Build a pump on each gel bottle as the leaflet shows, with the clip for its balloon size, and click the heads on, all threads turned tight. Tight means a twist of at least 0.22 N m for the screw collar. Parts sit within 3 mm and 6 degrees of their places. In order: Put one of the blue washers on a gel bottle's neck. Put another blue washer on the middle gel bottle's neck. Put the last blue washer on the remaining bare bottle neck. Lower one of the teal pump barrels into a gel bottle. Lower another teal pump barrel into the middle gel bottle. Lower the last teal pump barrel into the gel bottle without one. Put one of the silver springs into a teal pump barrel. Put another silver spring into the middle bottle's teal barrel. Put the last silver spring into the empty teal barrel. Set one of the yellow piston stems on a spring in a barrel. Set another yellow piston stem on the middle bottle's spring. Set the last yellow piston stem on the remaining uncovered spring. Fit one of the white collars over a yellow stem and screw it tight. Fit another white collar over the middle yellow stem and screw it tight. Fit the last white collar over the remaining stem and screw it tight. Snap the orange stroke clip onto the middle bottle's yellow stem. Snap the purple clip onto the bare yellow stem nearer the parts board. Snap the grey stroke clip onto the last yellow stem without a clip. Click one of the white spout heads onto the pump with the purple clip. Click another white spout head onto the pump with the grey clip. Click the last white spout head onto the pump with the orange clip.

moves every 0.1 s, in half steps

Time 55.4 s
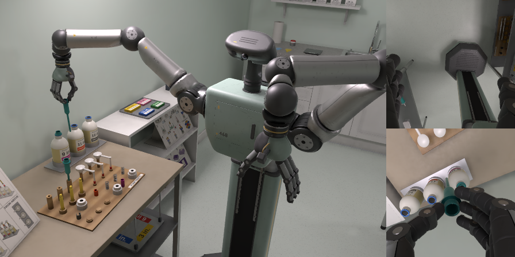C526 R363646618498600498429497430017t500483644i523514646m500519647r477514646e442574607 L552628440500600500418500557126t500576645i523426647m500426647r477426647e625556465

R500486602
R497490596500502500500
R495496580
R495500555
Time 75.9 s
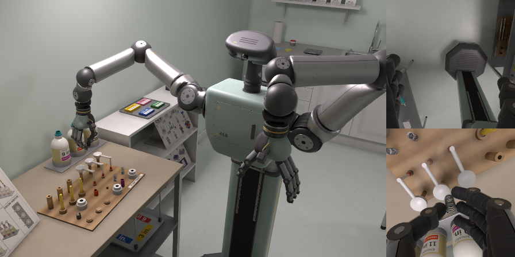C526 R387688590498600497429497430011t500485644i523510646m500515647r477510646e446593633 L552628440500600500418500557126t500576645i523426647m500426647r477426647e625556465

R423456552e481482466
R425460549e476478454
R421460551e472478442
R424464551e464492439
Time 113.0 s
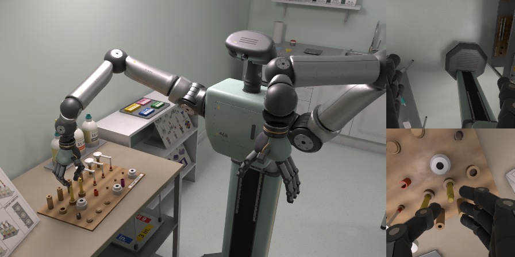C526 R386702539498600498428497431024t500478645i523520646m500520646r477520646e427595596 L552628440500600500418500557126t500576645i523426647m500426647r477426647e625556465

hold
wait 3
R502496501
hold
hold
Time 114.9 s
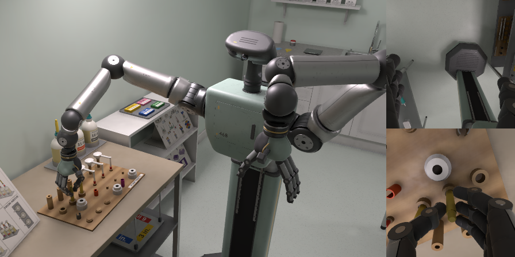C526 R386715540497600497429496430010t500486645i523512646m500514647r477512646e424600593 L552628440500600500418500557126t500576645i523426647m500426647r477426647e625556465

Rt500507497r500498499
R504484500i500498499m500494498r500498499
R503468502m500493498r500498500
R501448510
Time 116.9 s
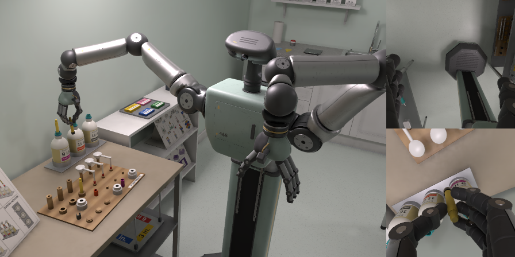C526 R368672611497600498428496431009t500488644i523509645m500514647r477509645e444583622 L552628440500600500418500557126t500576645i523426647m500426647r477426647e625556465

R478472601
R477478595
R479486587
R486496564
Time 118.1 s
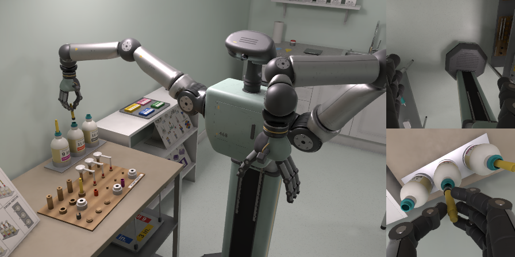C526 R360666640497600498428497430009t500487644i523509645m500514647r477509645e438588616 L552628440500600500418500557126t500576645i523426647m500426647r477426647e625556465

R503498499
hold
R504498500
R504498500
hold
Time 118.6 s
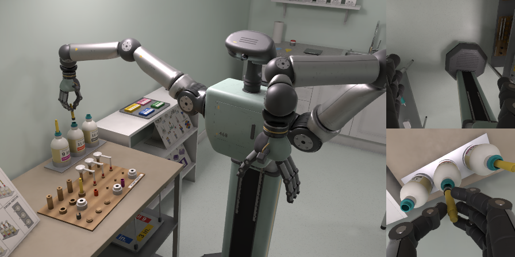C526 R360666640497600498428497430009t500487644i523509645m500514647r477509645e438588616 L552628440500600500418500557126t500576645i523426647m500426647r477426647e625556465

R504498500496500502500
R506500501494500506500
R507504504493500508500
R507506504493500508500
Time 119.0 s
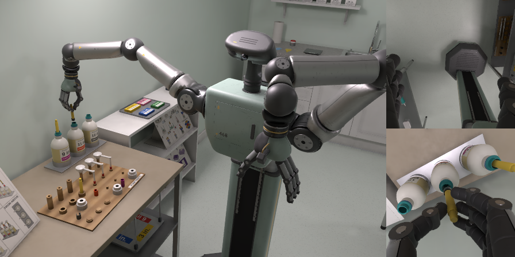C526 R361667640493600494428491431009t500487644i523509645m500514647r477509645e440588621 L552628440500600500418500557126t500576645i523426647m500426647r477426647e625556465

R507508504
R505508503
R504510500
R504514500
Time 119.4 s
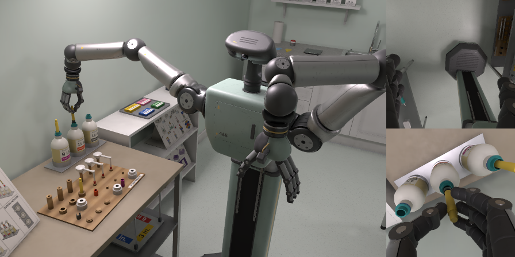C526 R361670640492599493429490431009t500487644i523509645m500514647r477509645e442589624 L552628439500600500418500557126t500576645i523426647m500426647r477426647e625556465

R506516501
R506520501
R506524501
R504522500
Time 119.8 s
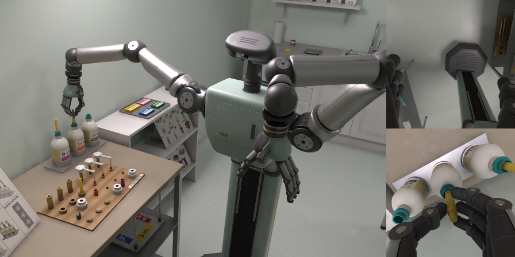C526 R362675641492599493429490431009t500487644i523509645m500514647r477509645e442592626 L552628440500600500418500557126t500576645i523426647m500426647r477426647e625556465

R504516498499500502500
hold
hold
hold
hold
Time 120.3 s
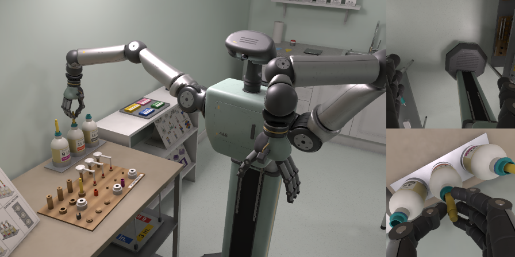C526 R362677640492599493429489431009t500487644i523509645m500514647r477509645e443593628 L552628440500600500418500557126t500576645i523426647m500426647r477426647e625556465

hold
hold
R503496502
hold
hold
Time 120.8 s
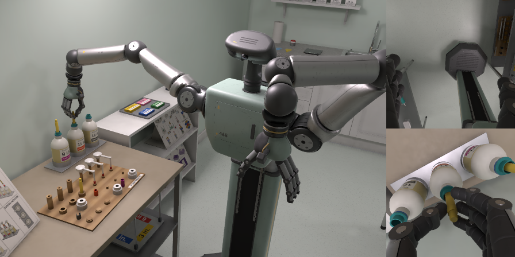C526 R362677641492599492429489431009t500487644i523509645m500514647r477509645e442593628 L552628440500600500418500557126t500576645i523426647m500426647r477426647e625556465

R503498502
hold
Rt500503499i500499500m500493497
Rt500501500i500499500m500498499
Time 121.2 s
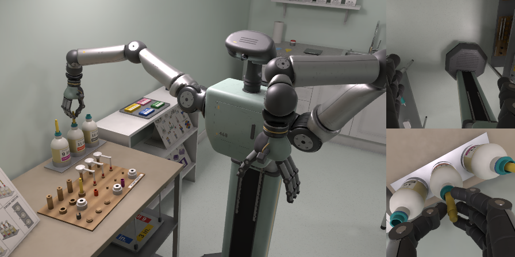C526 R362677641492599493429489431009t500487644i523509645m500514647r477509645e442593628 L552628440500600500418500557126t500576645i523426647m500426647r477426647e625556465

Rt500499500i500501500m500501500
Rr500501500
Rt500499500i500502500m500501500r500502500
Rt500499500i500502500
Rt500497500i500504500m500503500r500504500
Rt500494500i500506501m500504500r500507501
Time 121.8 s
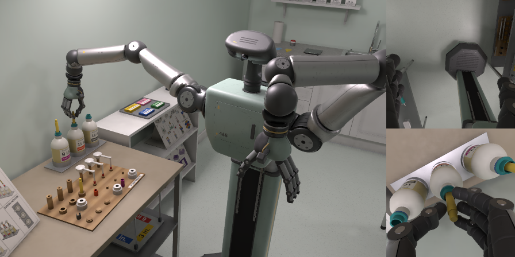C526 R362677641492599493429489431013t500485645i523512645m500516647r477511645e442593628 L552628440500600500418500557126t500576645i523426647m500426647r477426647e625556465

Ri500506501r500507501
Rt500496500i500505501r500506501
Ri500504501
Rt500498500
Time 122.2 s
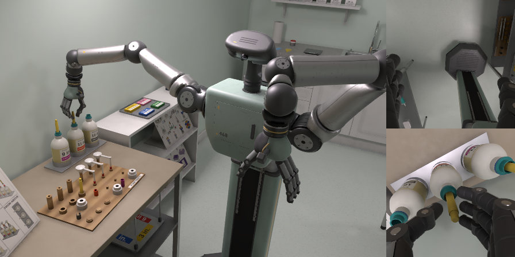C526 R362677641492599493429489431022t500480645i523518646m500520647r477518646e442593628 L552628440500600500418500557126t500576645i523426647m500426647r477426647e625556465

R504496500
R504484500505500496500
R503470499507500492500
R501456498507500492500
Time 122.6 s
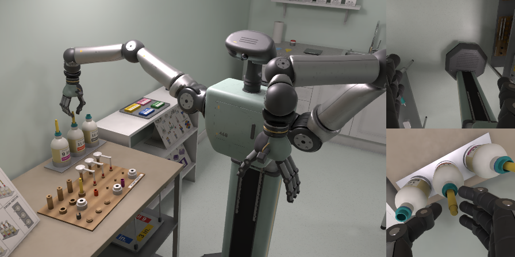C526 R362673641495600496428494431023t500479645i523519646m500520647r477519646e440591624 L552628440500600500418500557126t500576645i523426647m500426647r477426647e625556465

R504450498506500494500
R509458484
R515476470t500499500i500502500r500502500
R525494445
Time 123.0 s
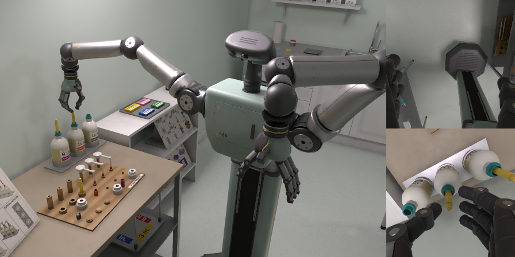C526 R363666636497600498428497430023t500478645i523520646m500520647r477519646e440586619 L552628440500600500418500557126t500576645i523426647m500426647r477426647e625556465

R532510421
R536522407e526488527
R538532404
R537536406
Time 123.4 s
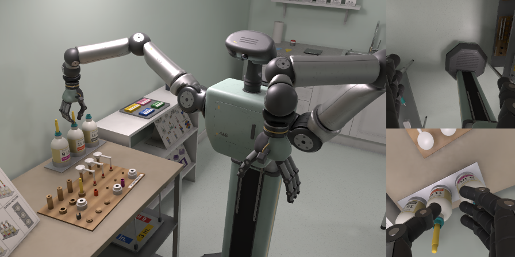C526 R371672616497600498428497430024t500478645i523521646m500520647r477520646e446584626 L552628440500600500418500557126t500576645i523426647m500426647r477426647e625556465

R536540407
R535544409
R535544409
R534544406
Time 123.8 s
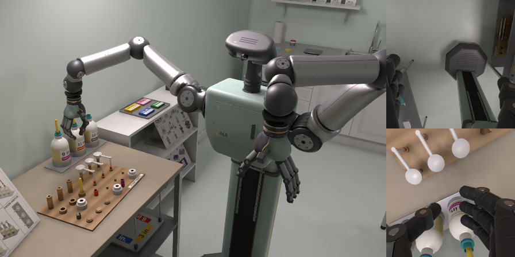C526 R378682595497600498428497431024t500478645i523521646m500520647r477521646e445588628 L552628440500600500418500557126t500576645i523426647m500426647r477426647e624556465

R534546406
R535546409
R534544411
R533542408e465528468
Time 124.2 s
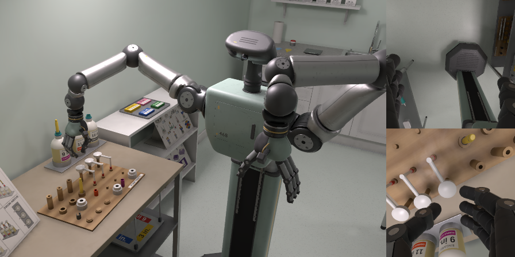C526 R385693575497600498428497430024t500478645i523521646m500520647r477521646e439597625 L552628440500600500418500557126t500576645i523426647m500426647r477426647e625556465

R533540408e467516457
R533536413e467522457
R529530422e470522459
R521520445
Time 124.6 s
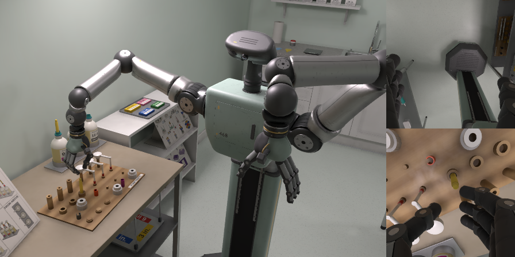C526 R391701557498600499428497430024t500478645i523521646m500520647r477521646e432601616 L552628439500600500418500557126t500576645i523426647m500426647r477426647e625556465

R513512466
R506502485
hold
hold
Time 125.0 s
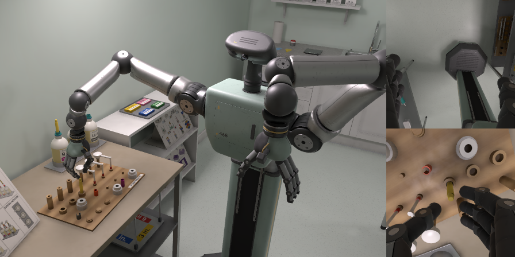C526 R392702554497600498428497430024t500478645i523521646m500520647r477521646e430601613 L552628440500600500418500557126t500576645i523426647m500426647r477426647e625556465

hold
R503512502
R504528500498500499500
R503542499
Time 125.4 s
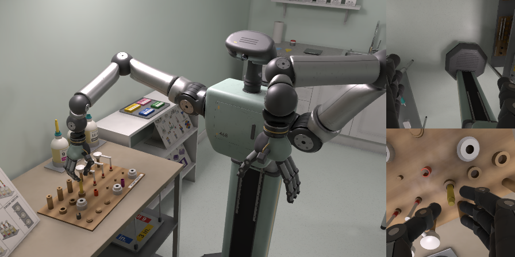C526 R392705553498600497428497430024t500478645i523521646m500520647r477521646e430603613 L552628440500600500418500557126t500576645i523426647m500426647r477426647e625556465

R502550501t500501500i500499500m500497499r500499500
R502542501t500505500i500496500m500494499r500496500
R503526502499500502500i500492500r500492500
R503512502t500505500i500496500m500495500r500496500
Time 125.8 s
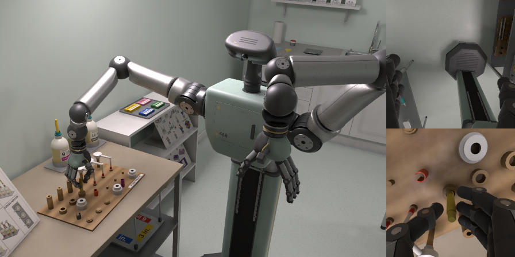C526 R392715554498600497428497430015t500482645i523516646m500515646r477516646e428606611 L552628440500600500418500557126t500576645i523426647m500426647r477426647e625556465

Rt500505500i500496500m500496500r500496500
Rt500505500i500496500r500496500
Rt500501500i500500501m500500501r500499500
Rt500503498i500500499m500498499r500499499
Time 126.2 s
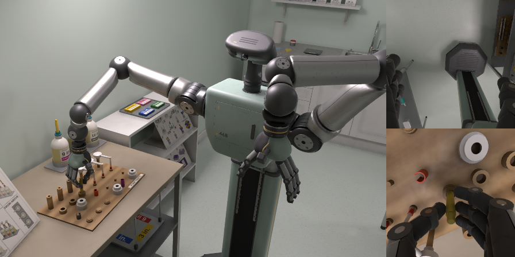C526 R392715554498600497428496430011t500485645i523514647m500514647r477513646e428606611 L552628440500600500418500557126t500576645i523426647m500426647r477426647e625556465

Ri500500499
R503494499t500502499
R504484500t500502500i500499500m500496499r500499500
R503470502
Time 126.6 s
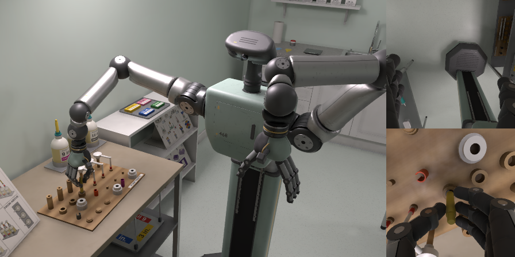C526 R392713553498600497428496430010t500485644i523513646m500513646r477512646e428606611 L552628440500600500418500557126t500576645i523426647m500426647r477426647e625556465

R502448508502500501500
R500430521t500503499i500499500
R498424538t500504499e527454525
R500430560501502498500t500505498i500499500r500499500e536442530
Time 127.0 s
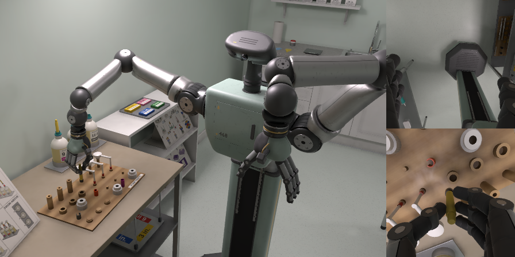C526 R391699560497600498428496431009t500486645i523512646m500513647r477512646e432600616 L552628440500600500418500557126t500576645i523426647m500426647r477426647e625556465

R497438577501504498500i500499500m500495498e541450538
R493444587500504500500i500499500e546454541
R492448593m500494498r500499500
R491452599502504501500i500499500
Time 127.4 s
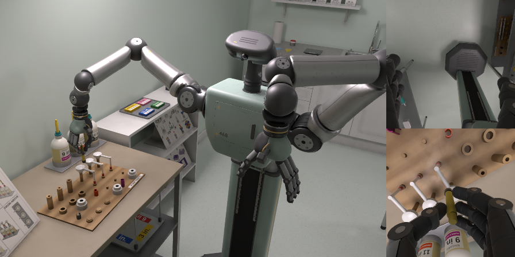C526 R389687579497600497426496433009t500487644i523511646m500513647r477511646e443589626 L552628440500600500418500557126t500576645i523426647m500426647r477426647e625556465

R490458601t500505499r500499500
R491464599501504498500i500499500m500493498
R490468601501504498500r500499500
R487470601502504501500t500505498i500498499m500492497
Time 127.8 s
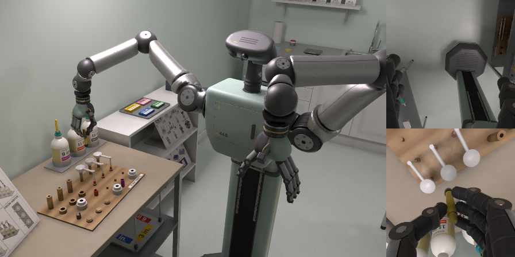C526 R386679601498600498424497435008t500487645i523510646m500513647r477510646e452583632 L552628440500600500418500557126t500576645i523426647m500426647r477426647e625556465

R486472603502504501500t500506498m500491497r500498500
R487474601500504500500
R486474603500504500500i500499500
R484476602500504500500
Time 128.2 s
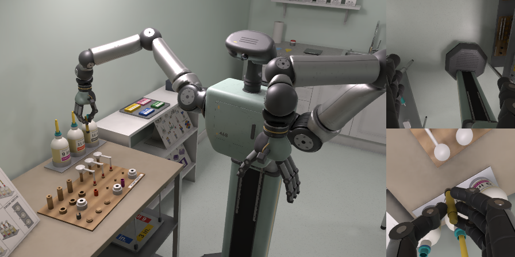C526 R382674624497600497422496437008t500487645i523509645m500513647r477508646e457580634 L552628440500600500418500557126t500576645i523426647m500426647r477426647e624556465

R481476603502504501500
R480476604502504501500
R478478601500504500500
R476480600500504500500t500504498
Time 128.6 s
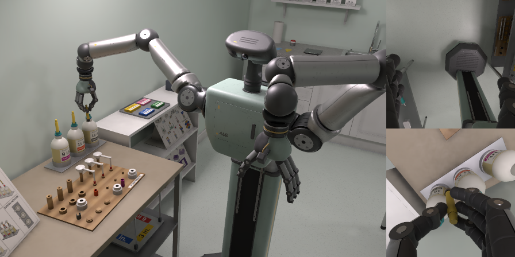C526 R377669646497600497420496440008t500487645i523509645m500513647r477508645e454580632 L552628440500600500418500557126t500576645i523426647m500426647r477426647e625556465

R477482595t500504499
R478482589502502501500
R482488566
R489494542i500501501m500493498r500501500
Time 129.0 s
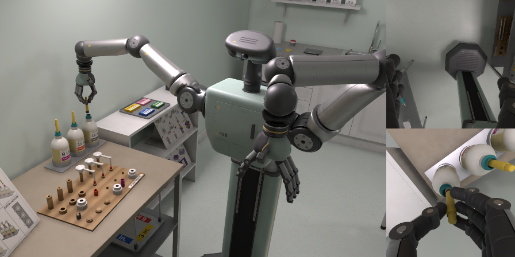C526 R372666663497600497420496440008t500487645i523509645m500513647r477508645e445586627 L552628440500600500418500557126t500576645i523426647m500426647r477426647e625556465

R499498522t500504499
R502496508t500503499m500494498
Rt500502499i500501500r500501500
hold
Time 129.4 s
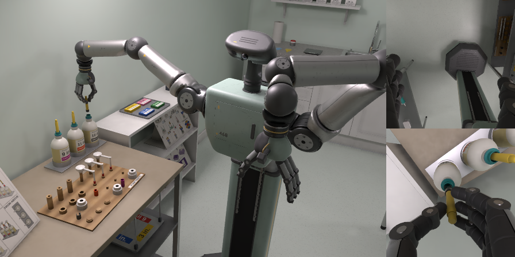C526 R372666665497600498420496440009t500486645i523510646m500513647r477509646e444588626 L552628440500600500418500557126t500576645i523426647m500426647r477426647e625556465

Rt500502499m500495498
Rm500493497
R503500499t500504498
R503500499t500505498i500499500r500499500
